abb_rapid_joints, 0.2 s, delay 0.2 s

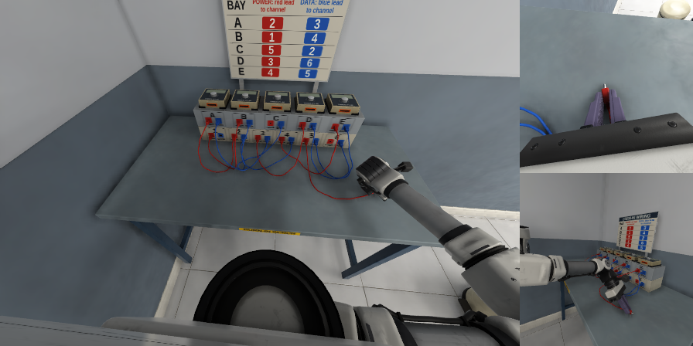R joints 96 94 -101 117 -132 76 91, 650 -398 16, 31 -56 -77, -87 -49 0, 12. Torso joints 607. Base. Head 5 50. Camera 247 7 544, 64 6 -76, 9 -100 0
MoveAbsJ [96.0,94.5,-100.6,116.5,-131.6,75.5,90.7], vmax, fine, tool0;
g_MoveTo 11.9;
Set_torso [606.7];
Set_base [0.0,0.0,0.0];
Set_head [5.0,49.9];

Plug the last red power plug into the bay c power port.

MoveAbsJ [97.5,98.0,-95.4,118.7,-125.8,74.7,84.9], vmax, fine, tool0;
g_MoveTo 0.0;
